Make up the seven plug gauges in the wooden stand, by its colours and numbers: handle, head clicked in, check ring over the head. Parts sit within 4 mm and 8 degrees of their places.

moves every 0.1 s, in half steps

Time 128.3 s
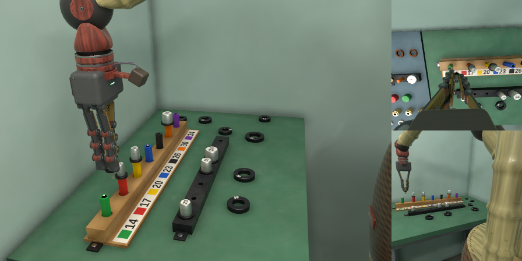C524 R455580400501600501525499597011e556476410

R471514461497500502500
R488514484
R500506496
R505500502
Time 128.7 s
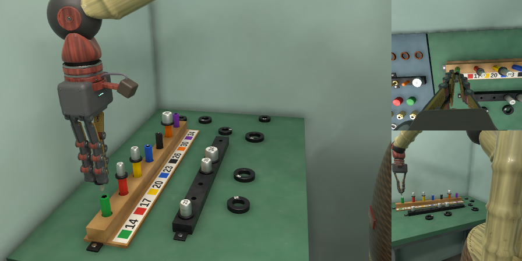C524 R453583397500600500525500597011e552481408

R504498502
hold
hold
hold
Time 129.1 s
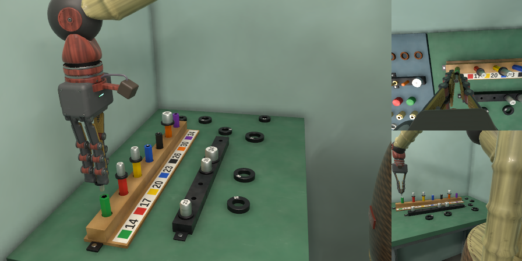C524 R452583397500600500525500597011e552481408

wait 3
R504496502
hold
R505496504
hold
hold
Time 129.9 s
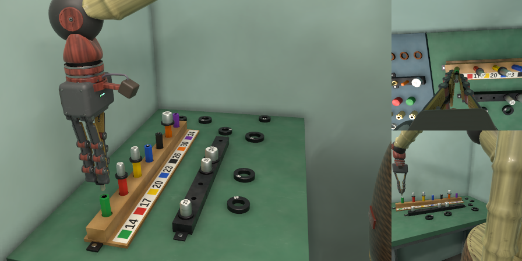C524 R453583397500600500525500597011e553481408

hold
R503508501
R504520500
R505526502
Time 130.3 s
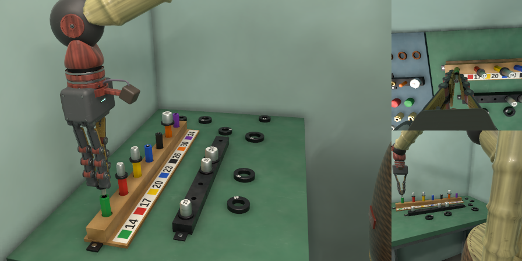C524 R453587397500600500525500597011e552482408

R504522502
R504522502
R503524501
R503530501
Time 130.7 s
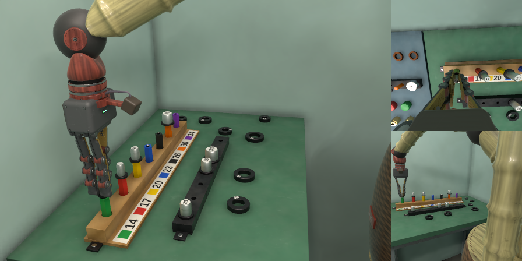C524 R453591397500600500525500597011e551483408

R503530501502500499500
R504528500
hold
R505514502
